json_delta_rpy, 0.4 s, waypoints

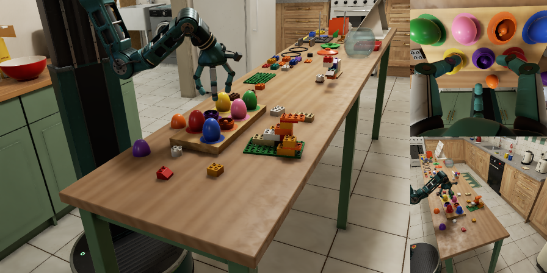R 377 242 117, 1 1 -100, -17 -99 -1, 76, tips 0 -47 153, 40 23 153, -40 23 152. Base. Camera 1286 -474 487, -74 53 -41, 61 79 -8

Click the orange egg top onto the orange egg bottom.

{"arm": {"position": {"x": -93.5, "y": -95.2, "z": -45.9}, "rotation": {"roll": -0.5, "pitch": 0.6, "yaw": 19.4}, "thumb": {"thumb_x": 0.0, "thumb_y": -0.3, "thumb_z": 0.0}, "index": {"index_x": 0.3, "index_y": 0.3, "index_z": 0.0}, "middle": {"middle_x": -0.6, "middle_y": -0.1, "middle_z": 0.0}}}
